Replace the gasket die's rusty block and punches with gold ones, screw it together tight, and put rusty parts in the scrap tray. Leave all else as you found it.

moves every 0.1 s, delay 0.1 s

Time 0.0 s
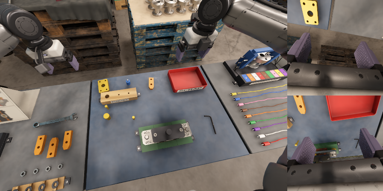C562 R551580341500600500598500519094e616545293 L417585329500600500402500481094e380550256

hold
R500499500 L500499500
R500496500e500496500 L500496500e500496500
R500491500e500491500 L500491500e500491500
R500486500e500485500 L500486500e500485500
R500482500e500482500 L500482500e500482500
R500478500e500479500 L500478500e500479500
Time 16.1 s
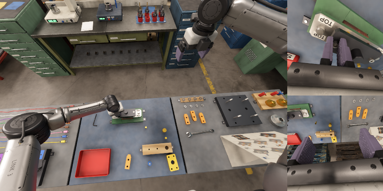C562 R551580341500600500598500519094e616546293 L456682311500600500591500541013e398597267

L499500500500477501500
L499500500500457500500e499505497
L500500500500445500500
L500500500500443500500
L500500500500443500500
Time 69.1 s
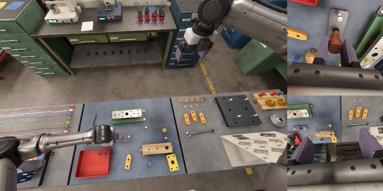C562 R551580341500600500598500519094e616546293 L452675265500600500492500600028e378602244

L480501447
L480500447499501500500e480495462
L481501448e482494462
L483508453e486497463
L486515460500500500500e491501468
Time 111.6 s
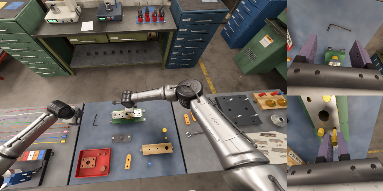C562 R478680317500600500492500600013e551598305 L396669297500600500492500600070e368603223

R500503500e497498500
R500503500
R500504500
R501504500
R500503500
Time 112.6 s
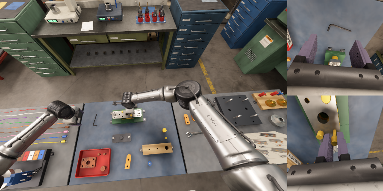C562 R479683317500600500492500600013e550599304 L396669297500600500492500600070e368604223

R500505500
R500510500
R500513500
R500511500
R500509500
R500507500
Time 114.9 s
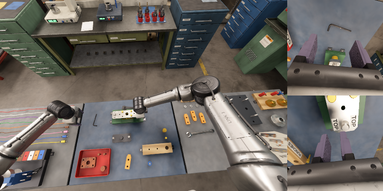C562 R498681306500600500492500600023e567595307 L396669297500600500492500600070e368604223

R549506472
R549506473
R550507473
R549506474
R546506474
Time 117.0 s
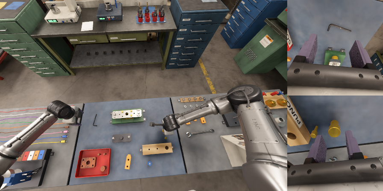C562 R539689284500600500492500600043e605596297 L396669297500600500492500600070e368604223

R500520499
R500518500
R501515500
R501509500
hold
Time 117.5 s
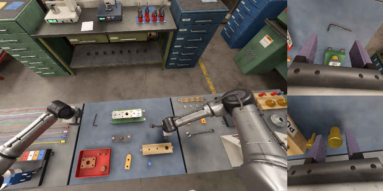C562 R539698283500600500492500600043e603602296 L396669297500600500492500600070e368604223

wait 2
R500500500500500500460
R500500500500500500460
R500500500500500500460
hold
R500500500500500500465
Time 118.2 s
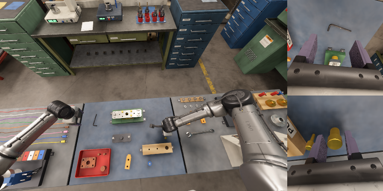C562 R539698284500600500492500600035e603602295 L396669297500600500492500600070e368604223

hold
hold
hold
R500494500
R500485500
R500475500
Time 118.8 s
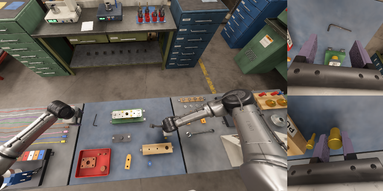C562 R539697283500600500492500600028e603602296 L396669297500600500492500600070e368604223

R500470500e507481504
R496467502e503480506
R489467505e497481508
R476473510e486486512
R462483516e468494516
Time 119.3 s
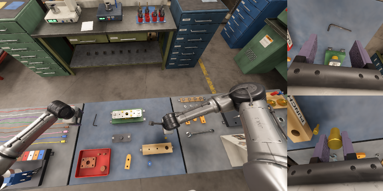C562 R536681285500600500492500600028e605593298 L396669297500600500492500600070e368604223

R451490520e457500517
R447492521e453499516
R448493521
R448493522
R449493521
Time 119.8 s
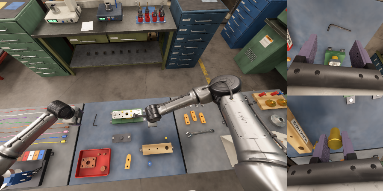C562 R511676295501600500492500600028e584591306 L396669297500600500492500600070e368604223

R449492521
R449493521
R448493522e454500500
R449494521e452499498
R452495520
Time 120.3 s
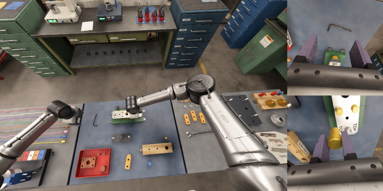C562 R484673306501600500492501600028e560592308 L396669297500600500492500600070e368604223

R461503516
R476513510
R490519504
R498518501
R501513501
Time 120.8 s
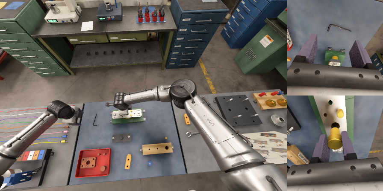C562 R470677312500600500492500600028e543596304 L396669297500600500492500600070e368603223

hold
hold
hold
R500500500
hold
hold
R500500500
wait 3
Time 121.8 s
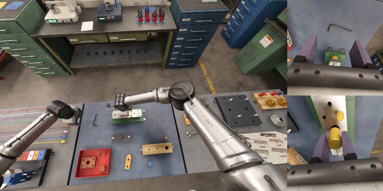C562 R470680312500600500492500600028e543598303 L396669297500600500492500600070e368603223

R500501500
R500503500
R500504500
R500503500
R500503500
R500503500
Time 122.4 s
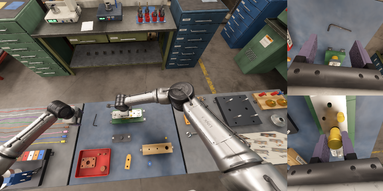C562 R470682312500600500492500600028e543599303 L396669297500600500492500600070e368603223

R499502500
R500502500
hold
hold
hold
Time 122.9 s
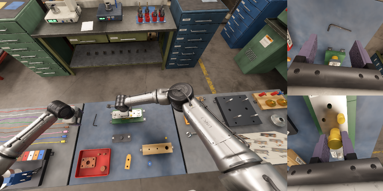C562 R470683312500600500492500600028e542600302 L396669297500600500492500600070e368603223

R500505500
R500510500
R500512500
R500510500
R500509500
R500507500
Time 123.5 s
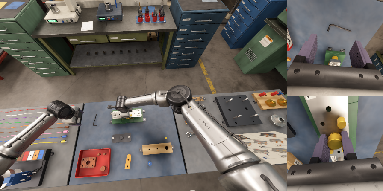C562 R470687312500600500492500600028e541603301 L396669297500600500492500600070e368603223

hold
R500501500
hold
hold
R500501500500500500511
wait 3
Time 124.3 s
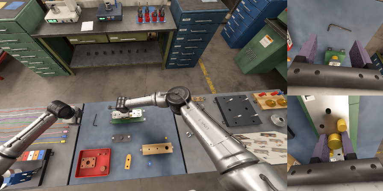C562 R470689312500600500492500600028e541604300 L396669297500600500492500600070e368603223

R500501500
hold
R500494500e500493503
R500484500
R506477497
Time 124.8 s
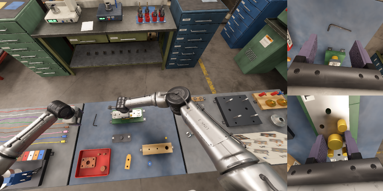C562 R470689312500600500492500600039e541604300 L396669297500600500492500600070e368603223

R518478490
R531485482
R541496476
R547504472e542496506
R549506471e542498503
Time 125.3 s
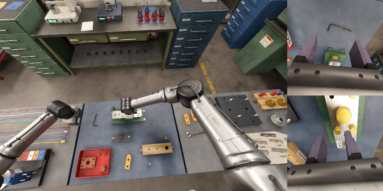C562 R481680305500600501492499600039e554597305 L396669297500600500492500600070e368603223

R548506471e541498501
R548506471
R548506471
R548506471
R548506471
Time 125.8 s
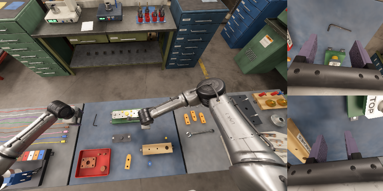C562 R506683290500600500492500600039e576597306 L396669297500600500492500600070e368603223

R548506471
R547506472e539501488
R544506474
R537505478
R528504483e531509482
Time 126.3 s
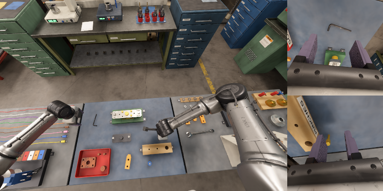C562 R531686276500600500492500600039e597598300 L396669297500600500492500600070e368604223

R517502490e523509485
R507501495e511506492
hold
hold
hold
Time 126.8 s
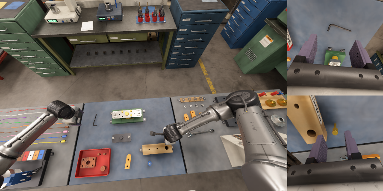C562 R539687270500600500492500600039e606601294 L396669297500600500492500600070e368604223

R500500500500500500488
hold
hold
hold
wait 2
R501504500
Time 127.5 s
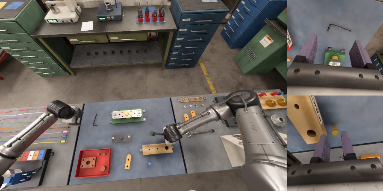C562 R539687271500600500492500600027e606601294 L396669297500600500492500600070e368603223

R501511499
R501517499
R501520499
R501519500
R500517499
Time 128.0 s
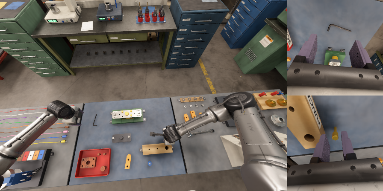C562 R539693270500600500492500600027e605605293 L396669297500600500492500600070e368603223

R500512500
R500506500
hold
hold
hold
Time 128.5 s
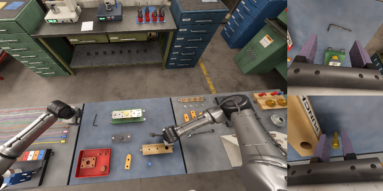C562 R539698270500600500492500600027e604608292 L396669297500600500492500600070e368603223

hold
hold
R500499501
hold
hold
hold
R500500500500500500473
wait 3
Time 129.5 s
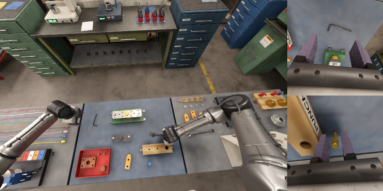C562 R539698270500600500492500600023e604607292 L396669297500600500492500600070e368603223

hold
hold
R500499500
R500490500
R500480500
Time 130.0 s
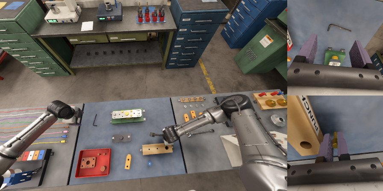C562 R539698270500600500492500600013e604607292 L396669297500600500492500600070e368603223

R500472500e505484505
R499469500e504481507
R493468503
R484470508
R469478514
